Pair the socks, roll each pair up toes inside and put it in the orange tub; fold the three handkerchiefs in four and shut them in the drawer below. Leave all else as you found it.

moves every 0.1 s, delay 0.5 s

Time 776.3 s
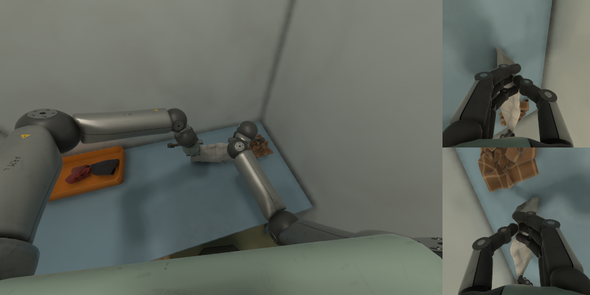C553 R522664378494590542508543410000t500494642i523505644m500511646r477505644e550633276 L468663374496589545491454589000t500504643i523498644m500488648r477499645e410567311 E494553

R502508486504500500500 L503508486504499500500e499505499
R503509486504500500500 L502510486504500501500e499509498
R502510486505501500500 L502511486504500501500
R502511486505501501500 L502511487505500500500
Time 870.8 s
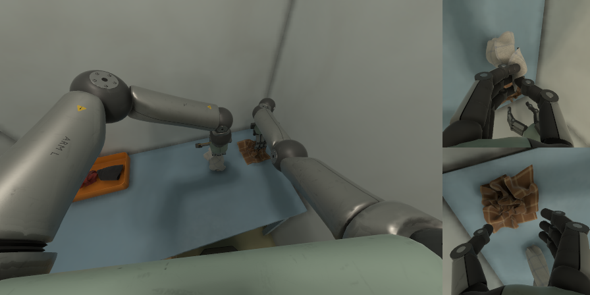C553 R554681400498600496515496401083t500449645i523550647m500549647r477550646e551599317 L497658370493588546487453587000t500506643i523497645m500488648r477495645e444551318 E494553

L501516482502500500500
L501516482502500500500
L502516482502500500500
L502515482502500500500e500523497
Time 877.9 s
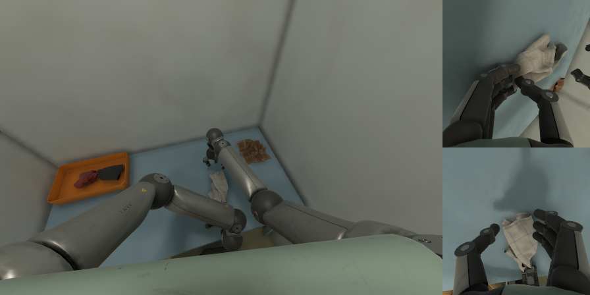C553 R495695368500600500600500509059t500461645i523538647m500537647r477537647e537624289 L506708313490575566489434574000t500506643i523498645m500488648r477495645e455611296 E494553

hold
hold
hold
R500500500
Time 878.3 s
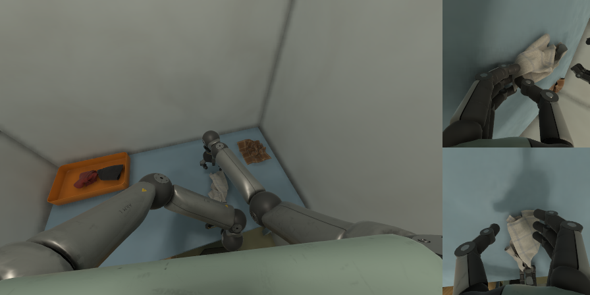C553 R491696365501600500599499516059t500461645i523538647m500537647r477537647e536625287 L506708313490575566489434574000t500506643i523498645m500488648r477495645e455611296 E494553

R500500501e502497506
Re502497505
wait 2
R500499494500500499500
R500499490501499497500
R500500486502498494500
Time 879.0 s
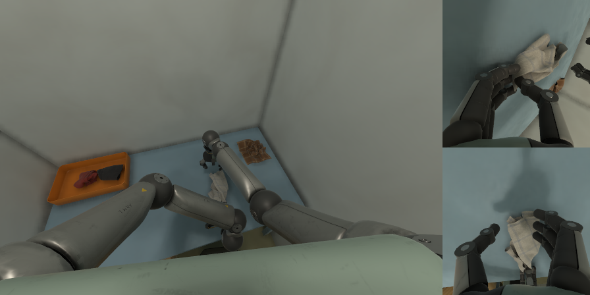C553 R492696366501600500599499516059t500461645i523538647m500537647r477537647e536624288 L506708313490575566489434574000t500506643i523498645m500488648r477495645e455611296 E494553

R499500483502498493500
R500501482501498492500
R500502483501498491500
R499502485502497491500
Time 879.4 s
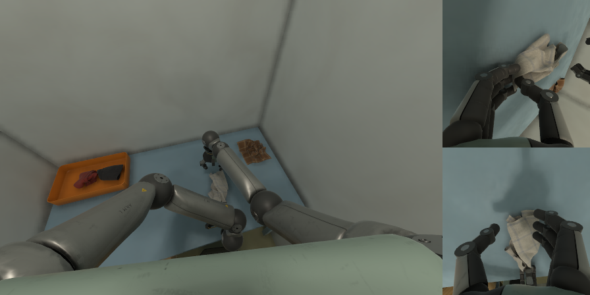C553 R492696365501600500599499516059t500461645i523538647m500537647r477537647e536624288 L506708313490575566489434574000t500506643i523498645m500488648r477495645e455611296 E494553

R499503488502497491500
R500504491502498491500
R499505494502498491500
R499508495501497491500
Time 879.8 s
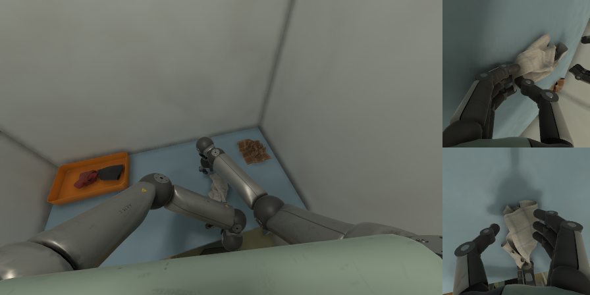C553 R492697358513599503597487519059t500461645i523538647m500537647r477537647e539627285 L506708313490575566489434574000t500506643i523498645m500488648r477495645e455611296 E494553

R499511497502497492500
R500513498502497492500
R501511499502497493500
R505507500501498496500
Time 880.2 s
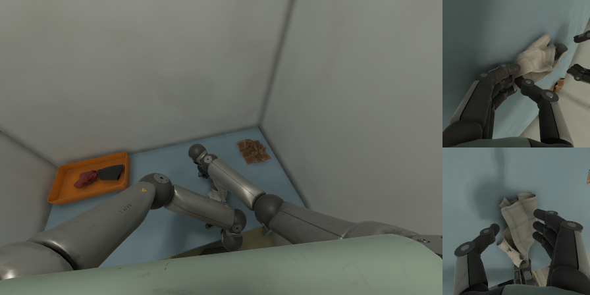C553 R492699354526596507594473522059t500461645i523538647m500537647r477537647e540626286 L506708313490575566489434574000t500506643i523498645m500488648r477495645e455611296 E494553

R511503502
R514500502
R515500501
R513499502
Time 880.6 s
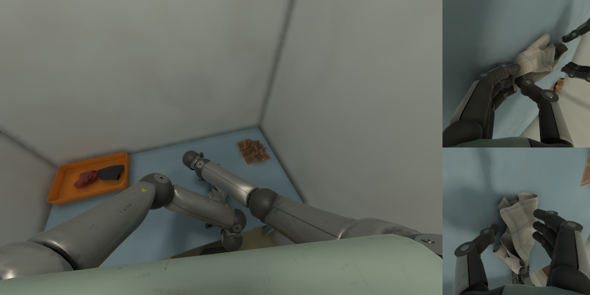C553 R492704353538592511588460525059t500461645i523538647m500537647r477537647e535623290 L506708313490575566489434574000t500506643i523498645m500488648r477495645e455611296 E494553

R511499502
R506499501
R505499500
hold
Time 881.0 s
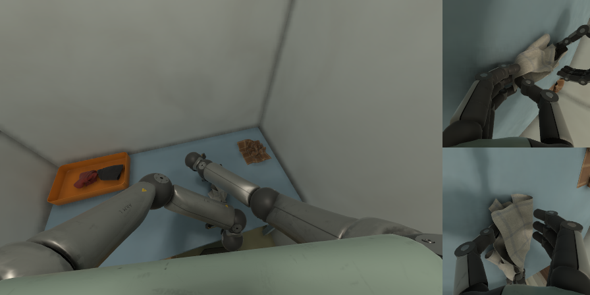C553 R497705354540591512587458526059t500461645i523538647m500537647r477537647e537623290 L506708313490575566489434574000t500506643i523498645m500488648r477495645e455611296 E494553

R501499499
hold
hold
R500499499501499499500t500501500m500499500
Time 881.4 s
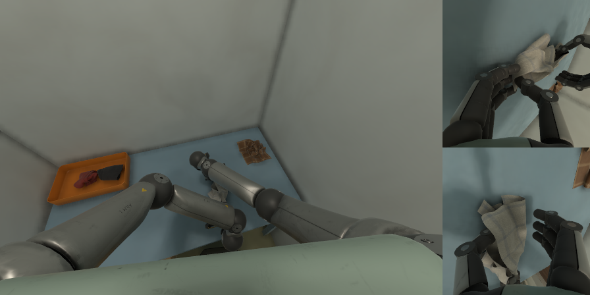C553 R500705355540591512587458526059t500461645i523538647m500537647r477537647e540625290 L506708313490575566489434574000t500506643i523498645m500488648r477495645e455611296 E494553

R499499499t500504500i500498500m500498500r500498500
Rt500501500i500499500r500499500
R498499499t500504500i500495500m500496500r500495500
R498500499t500505500i500495500m500495500r500495500
R498500498i500495500m500495500r500495500
R499499498t500505500i500495500m500495500r500495500
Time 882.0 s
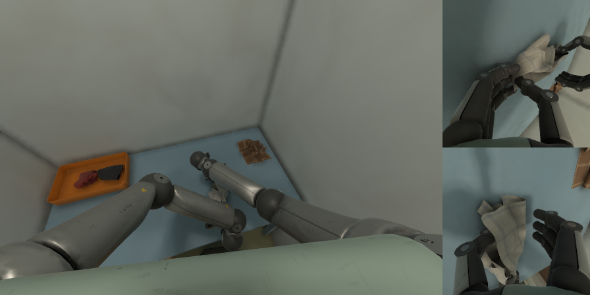C553 R501705355540591513587458526059t500461645i523538647m500537647r477537647e541625290 L506708313490575566489434574000t500506643i523498645m500488648r477495645e455611296 E494553

R499499498t500505500i500495500m500495500r500495500
R499499498t500505500i500495500m500495500r500495500
R498499498t500505500i500495500m500495500r500495500
Rt500505500i500495500m500495500r500495500
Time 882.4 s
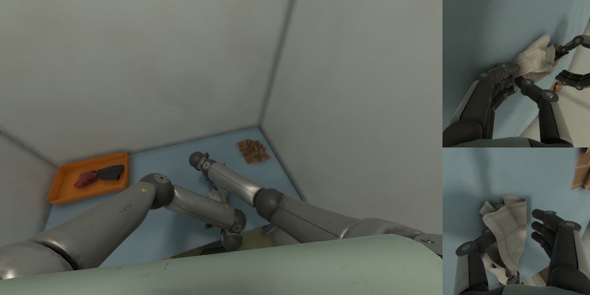C553 R500705355541590513586457527052t500464645i523534647m500534647r477534647e540624290 L506708313490575566489434574000t500506643i523498645m500488648r477495645e455611296 E494553

R498500499t500505500i500495500m500495500r500495500
R498500499t500505500i500495500m500495500r500495500
R498499498t500503500i500499500m500499500r500499500
R498499498t500507498i500497499m500497499r500497499
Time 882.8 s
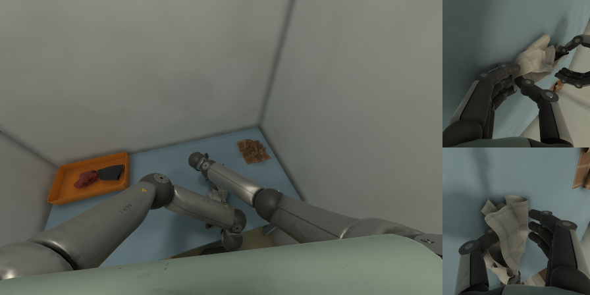C553 R500705355541590513586457527041t500469645i523529647m500528647r477529647e540624290 L506708313490575566489434574000t500506643i523498645m500488648r477495645e455611296 E494553

R497499498t500503500i500497500m500497500r500497500
R497499498t500505500i500495500m500495500r500495500
R498500498
R498500499t500504500i500495500m500495500r500495500
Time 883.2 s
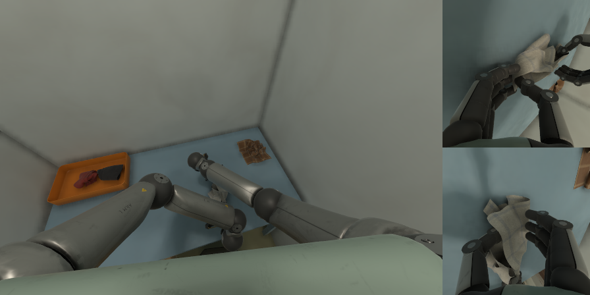C553 R499706355541590513586457527031t500475645i523523647m500523647r477523647e539624290 L506708313490575566489434574000t500506643i523498645m500488648r477495645e455611296 E494553

R498500499t500505500i500495500m500495500r500495500
R498500498i500495500m500495500r500495500
R498500498t500504500i500495500m500495500r500495500
R498500498t500505500i500495500m500495500r500495500
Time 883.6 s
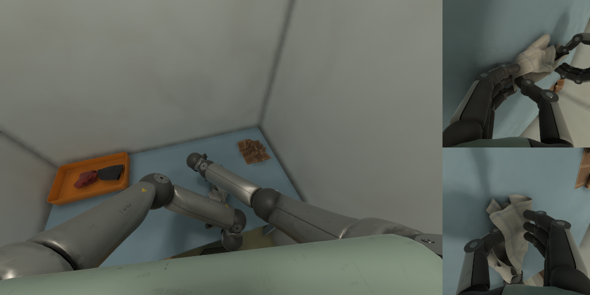C553 R498706354541590513586457527023t500479645i523520646m500519647r477520646e538624290 L506708313490575566489434574000t500506643i523498645m500488648r477495645e455611296 E494553

R498500499i500495500m500495500r500495500
Rt500505500i500495500m500495500r500495500
Rt500505500i500495500m500495500r500495500
R500499498i500495500m500495500r500495500
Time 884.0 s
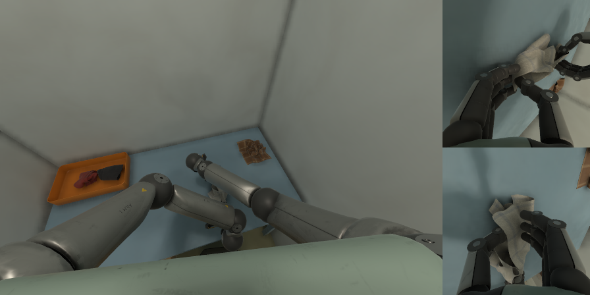C553 R497706354541590513586457527013t500484645i523515647m500514647r477514646e537623290 L506708313490575566489434574000t500506643i523498645m500488648r477495645e455611296 E494553

Rt500505500i500495500m500494500r500495500
Rt500506500i500495500m500493499r500495500
Rt500504500i500495500r500495500
Rt500507497i500497499m500493497r500497499
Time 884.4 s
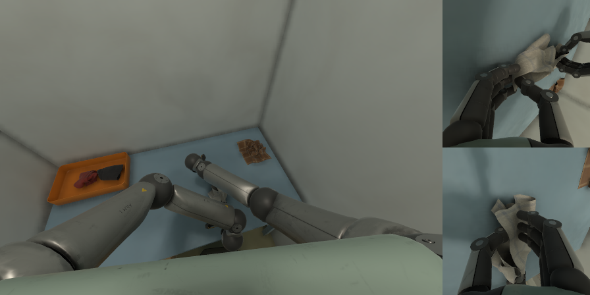C553 R496707354541590513586457527003t500488645i523509647m500509647r477509647e536623290 L506708313490575566489434574000t500506643i523498645m500488648r477495645e455611296 E494553

Rt500513494i500495497m500489495r500494497
Rt500516492i500494497m500487495r500493497
hold
hold
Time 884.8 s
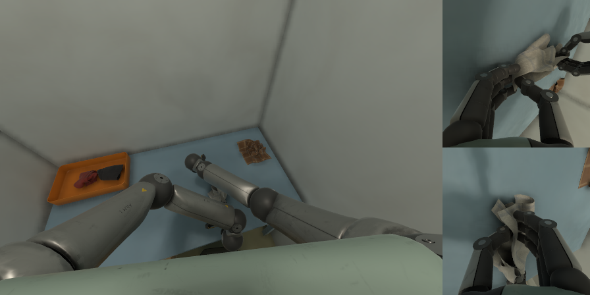C553 R496707354541590513586457527000t500490646i523504647m500507648r477504647e536623290 L506708313490575566489434574000t500506643i523498645m500488648r477495645e455611296 E494553

hold
hold
hold
hold
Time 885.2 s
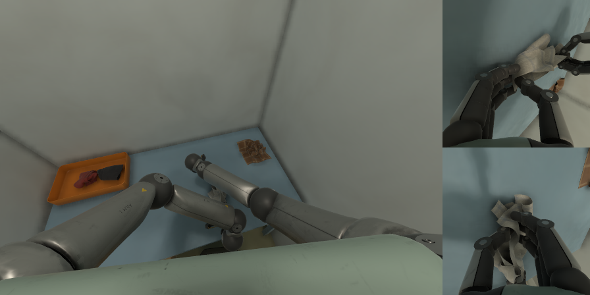C553 R496707354541590513586457527000t500491646i523499645m500508649r477500646e536623290 L506708313490575566489434574000t500506643i523498645m500488648r477495645e455611296 E494553

Re499495506
hold
Re498493510
Re496491512
Re494490512
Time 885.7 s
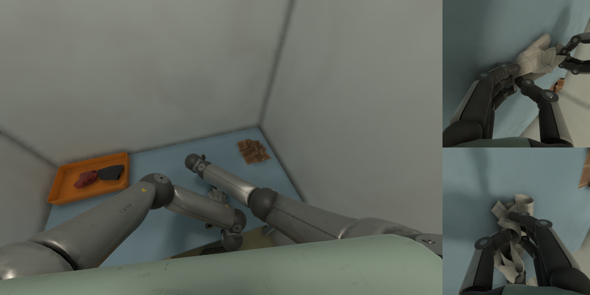C553 R496707354541590513586457527000t500493645i523496644m500509650r477496645e536623290 L506708313490575566489434574000t500506643i523498645m500488648r477495645e455611296 E494553

Re493489511
R500499499e491487512
Re489485512
Re487484512
